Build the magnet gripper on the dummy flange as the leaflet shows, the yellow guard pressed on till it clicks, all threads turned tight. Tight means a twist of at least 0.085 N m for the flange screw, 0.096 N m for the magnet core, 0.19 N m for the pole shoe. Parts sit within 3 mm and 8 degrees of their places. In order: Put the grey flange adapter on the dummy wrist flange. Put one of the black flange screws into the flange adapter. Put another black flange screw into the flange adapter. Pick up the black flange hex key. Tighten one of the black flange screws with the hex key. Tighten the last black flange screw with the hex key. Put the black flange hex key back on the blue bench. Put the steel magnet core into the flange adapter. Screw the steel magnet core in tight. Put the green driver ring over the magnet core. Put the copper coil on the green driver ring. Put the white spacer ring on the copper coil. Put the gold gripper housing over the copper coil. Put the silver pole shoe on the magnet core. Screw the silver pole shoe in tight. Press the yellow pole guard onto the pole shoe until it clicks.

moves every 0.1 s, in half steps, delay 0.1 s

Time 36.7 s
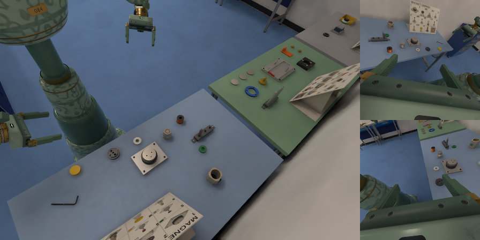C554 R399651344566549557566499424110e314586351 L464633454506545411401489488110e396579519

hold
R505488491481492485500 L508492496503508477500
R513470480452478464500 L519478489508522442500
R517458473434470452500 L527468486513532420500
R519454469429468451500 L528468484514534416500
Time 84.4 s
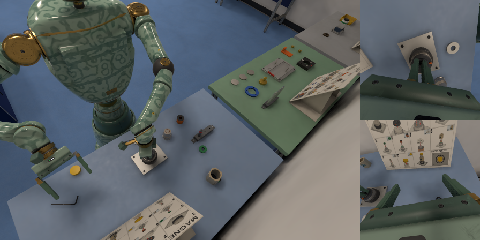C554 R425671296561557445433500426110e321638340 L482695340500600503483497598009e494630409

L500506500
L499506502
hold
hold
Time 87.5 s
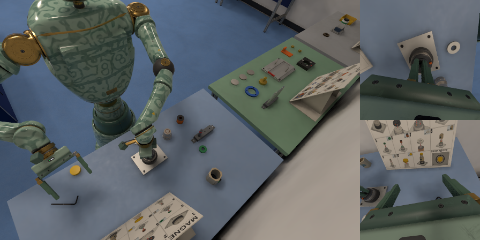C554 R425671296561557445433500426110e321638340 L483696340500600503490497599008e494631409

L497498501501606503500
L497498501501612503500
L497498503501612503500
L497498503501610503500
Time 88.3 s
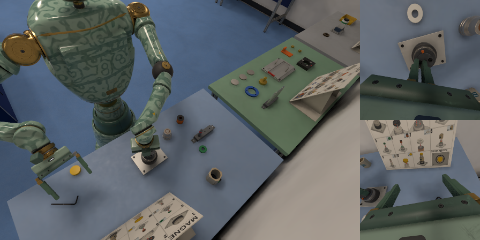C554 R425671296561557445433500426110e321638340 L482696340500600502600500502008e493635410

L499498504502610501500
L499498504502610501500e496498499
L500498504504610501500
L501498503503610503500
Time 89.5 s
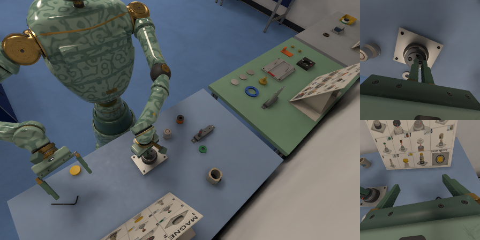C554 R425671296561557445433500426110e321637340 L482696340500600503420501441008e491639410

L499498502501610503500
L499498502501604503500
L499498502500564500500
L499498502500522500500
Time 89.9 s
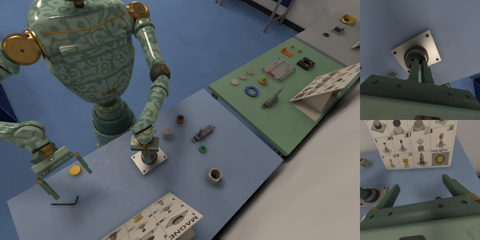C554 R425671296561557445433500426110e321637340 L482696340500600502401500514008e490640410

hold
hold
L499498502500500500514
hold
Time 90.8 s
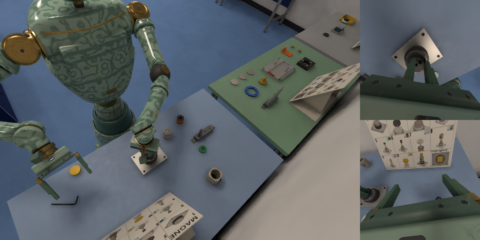C554 R425671296561557445433500426110e321637340 L482696340500600503402500518022e490640410

R486530492557542485500 L505468504498498499509e520484503
R485534490564552483500 L530454518489490494500
R486534491563554487500 L559446537478482490512
R486532492559556490500 L580452556471478487500
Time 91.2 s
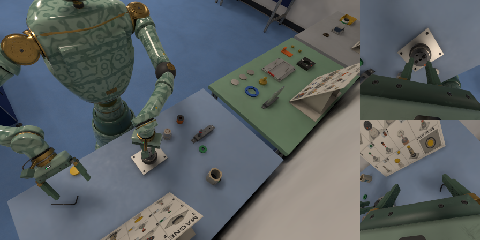C554 R422679294550574455414535462110e325641339 L488686344505600494401505511044e502638417

R483532494557560491500 L589464564469474486513
R483532494553564494500 L593472565468474488500
R482532491551566496500 L595476566466474489512
R484532492548568499500 L598480569465474491500
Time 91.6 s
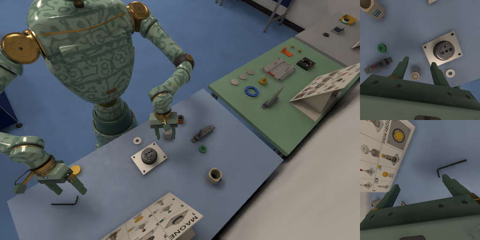C554 R418686292536588468413544522110e331644336 L508680358517594472402515490069e522641440

R484530492544570502500 L597484571464476493512
R483530494541572505500 L595488570462476492500
R482530491538574508500 L595488570462476492512
R482530491534576511500 L595488570462478494500
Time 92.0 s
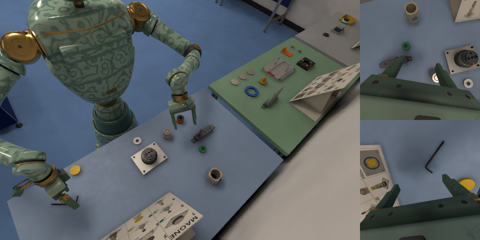C554 R414693291519597483440526576110e340646333 L528677373529582451406514468093e530645468

R481528493531576514500 L595490570461480496512
R481528493528576517500 L594492569461482496500
R484526492523572517500 L588492567461484496505
R491514496513546511500 L568494553469488497500
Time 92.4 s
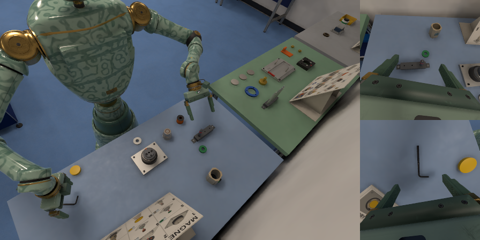C554 R411700289502600498490502600110e350645330 L549675388540564434413504452110e530641496

R496504499505516504500 L544496536479494499500
L522496517
L505498504497498501500
hold
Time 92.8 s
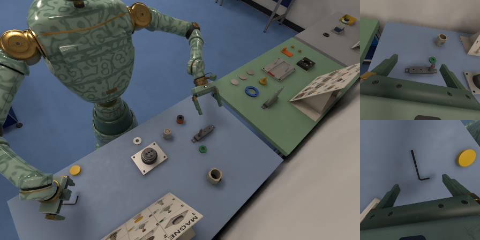C554 R410700289500600501498499600110e351645330 L555674393542558430414500449110e528639503

hold
hold
R496512500500500500462
R493524497500500500460
R493530495500500500460
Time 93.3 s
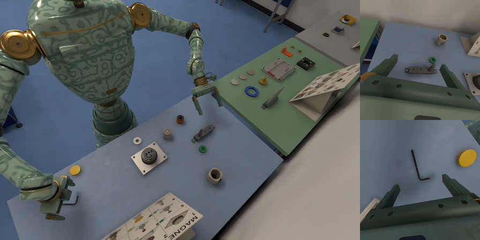C554 R410702289500600500497500600096e351646330 L554674393542558430414500449110e528639503

R494528498498500499460
R494526498497500501460
R494524498499500502479
R497524501500500500500
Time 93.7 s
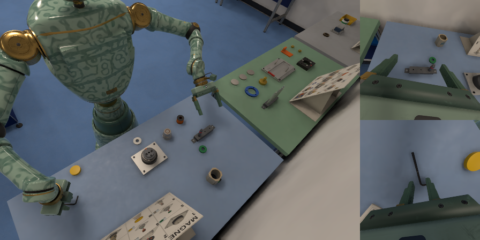C554 R408708288499600500498500600020e351649331 L554674393542558430414500449110e528639502

R499520502
R500512500
hold
hold
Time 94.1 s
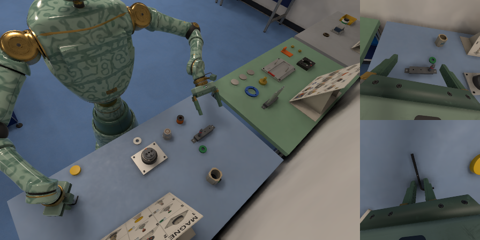C554 R408712288500600500498500600020e352650332 L554674393542558430414500449110e528639502

R500500500500500500480
hold
hold
hold
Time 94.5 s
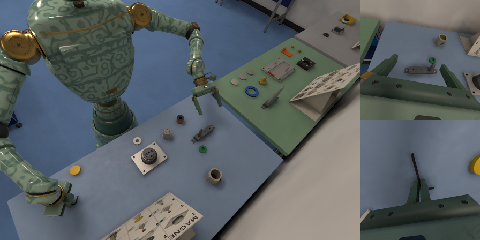C554 R408712288500600500498500600005e352650332 L554674393542558430414500449110e528639502

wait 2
R503476503499500497500
R510450508495504492500
R533430521486512475500 L499498502
R558422534478518462500
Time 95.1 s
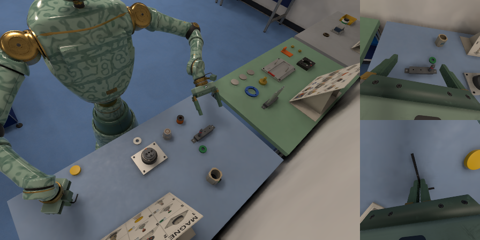C554 R412703290508599494502506600005e346647332 L555674392542558430414500449110e528639502

R576428548477518453500
R586436556477518448500
R591446560477518447500
R591454564479518447500
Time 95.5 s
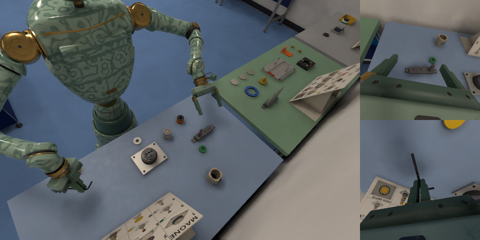C554 R430689301540587473521520596005e339649335 L555674393542558430414500449110e529639503

R594458568482516446500e511560532
R596462568483514444500e525578541
R594468568483514442500
R594472569484514441500
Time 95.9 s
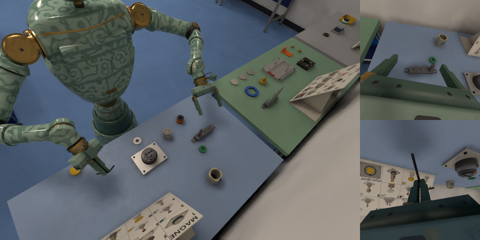C554 R451681315566561456541520589005e344664343 L554674393542558430414500449110e529639503

R591474571485512443500
R591476571486508441500
R591480571486506441500
R583482570484506445500e564566614
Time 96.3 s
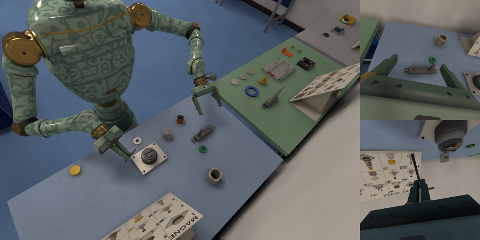C554 R471676330581523446553508584005e357683364 L554674393542558430414500449110e529639503

R564488558488504457500e551544596
R543494540493500472500e537526572
R520498520497498486500
hold
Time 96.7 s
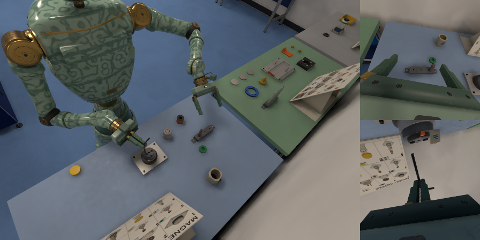C554 R481674339583501445555500583005e366690379 L555674393542558430414500449110e529639503

hold
R500500500
hold
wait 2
R502514501
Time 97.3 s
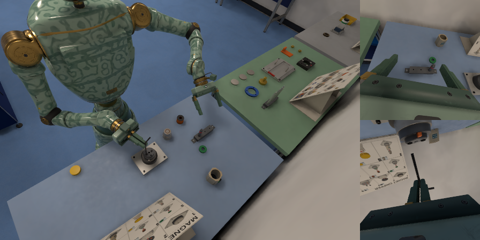C554 R481674339583501445555500583005e366690379 L554674393542558430414500449110e529639503

R502526501498498499500
R499522502
R499512502500500500500
R500510500
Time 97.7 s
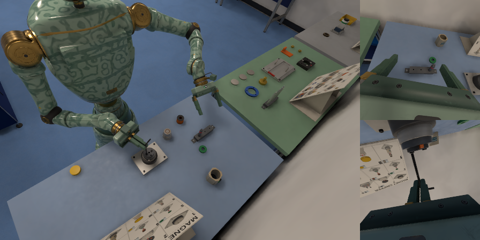C554 R481678339584500445555501584005e365690382 L554674393542558430414500449110e529639503

R500510500
R500506500
L500500500
hold
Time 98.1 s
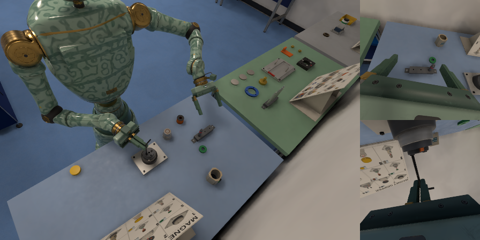C554 R481679339584500445555501584005e365690383 L554674393542558430414500449110e529639503

hold
R500504500
R500502500
R500500500
R499500502500500500525
hold
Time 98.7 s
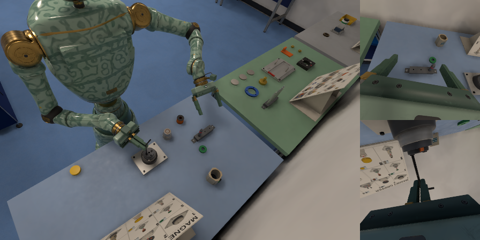C554 R481679339584500445555501584005e365691382 L555674393542558430414500449110e529639503

hold
hold
hold
hold
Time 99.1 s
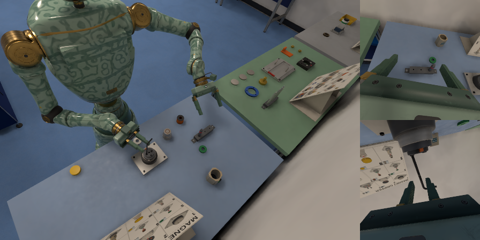C554 R481679339584500445555501584030e365691383 L555674393542558430414500449110e529639503

R486500508
R473498515499500502500
R464496523498500510500
R463494525497498520507
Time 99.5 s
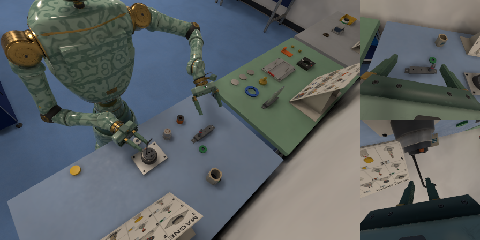C554 R477679342584501445555502584030e360690383 L555674393542558430414500449110e529639503

R477490515492496540500
R495486502487494557507e522474414
R505488498487490568500e549470416
R507488498488484570504e568472432
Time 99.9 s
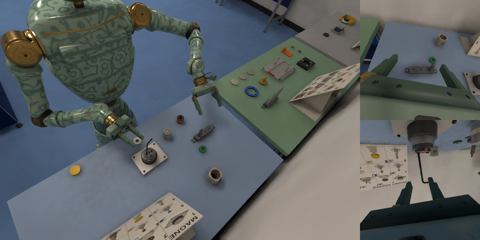C554 R473677344581525447547525584041e363686368 L554674393542558430414500449110e529639503

R507486498489478569500e578472446
R505486498490474567505e585468455
R508486496492472566500
R508486495495468564505
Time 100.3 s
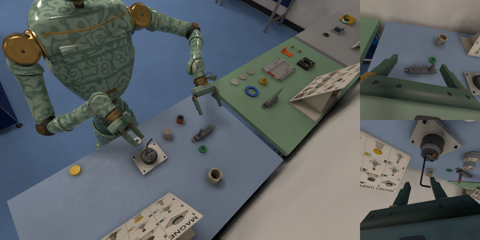C554 R475674343568559456514548587050e380679358 L554674393542558430414500449110e529639503

R511486493498464561500
R511486493501462560505
R511488493502458556500e578434469
R513490494506456553505e555412444
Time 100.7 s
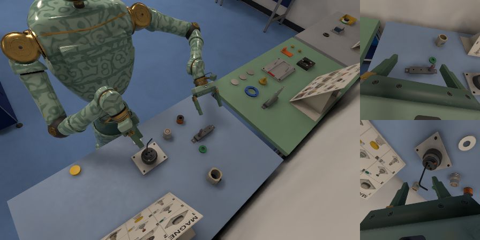C554 R477671342544585472467545583060e398667352 L555674393542558430414500449110e529639503

R513494494511454551500e543390431
R509496493515454551504e539384442
R509496493518452548500e542388462
R509496493521456542500e546402485
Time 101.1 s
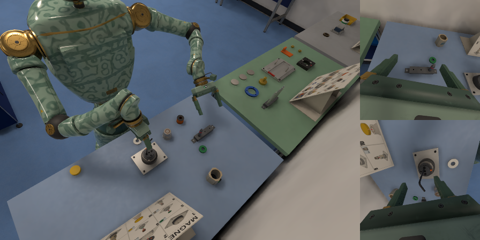C554 R480671340514599491427517566069e408643341 L555674393542558430414500449110e529639503

R504496495514474525500e531442497
hold
hold
hold
